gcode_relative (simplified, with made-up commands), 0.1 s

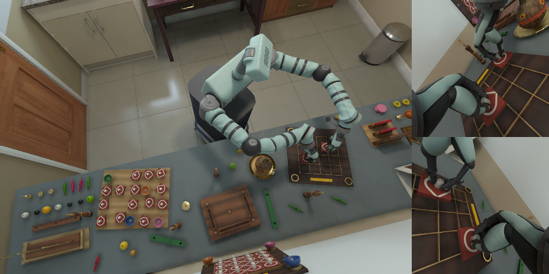R 670 7 94, 4 -5 -100, 99 -13 4, 5, tips 13 29 105, 19 49 105, 5 46 105. L 708 135 104, 3 -2 -100, -55 83 -3, 5, tips 13 -29 104, 20 -48 105, 5 -45 106. Base. Camera 531 -539 1182, -30 19 -94, 68 73 -7

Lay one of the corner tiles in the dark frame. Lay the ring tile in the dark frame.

T1 G91 G1 X0.1 Y4.1 Z-12.8 A-0.1 B-0.1 C0.0 S0.0
T2 G91 G1 X2.5 Y2.8 Z-15.8 A-0.1 B-0.1 C1.2 S0.0
